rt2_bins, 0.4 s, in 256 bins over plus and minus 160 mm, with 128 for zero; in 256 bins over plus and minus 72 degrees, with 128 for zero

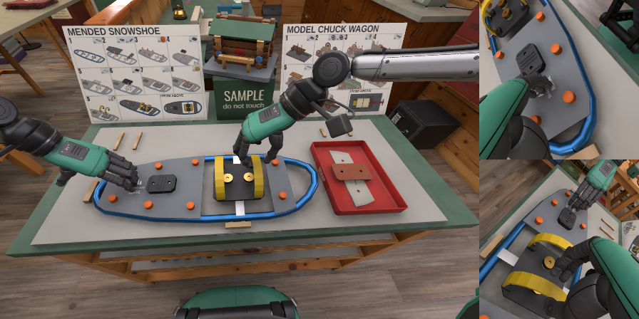R 408 -66 944, 0 -1 -100, 0 100 -1, 28, tips 15 26 124, 23 68 126, 6 69 125, -10 40 66, -21 39 60. L 398 321 876, 1 24 -97, -1 97 24, 96, tips 15 29 114, 21 -122 114, 4 -123 114, -13 -123 111, -29 -119 90. Base. Head -3 43. Camera 140 -5 1278, 63 -4 -78, -6 -100 1

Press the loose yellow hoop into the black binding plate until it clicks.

0 129 128 121 128 128 128 181 128 128 128 128 128 128 128 128 128 128 128 128 128 128 128 128 128 128 128 128 128 0 128 128 128 128 128 128 128 128 129 128 128 128 128 128 128 128 128 128 128 128
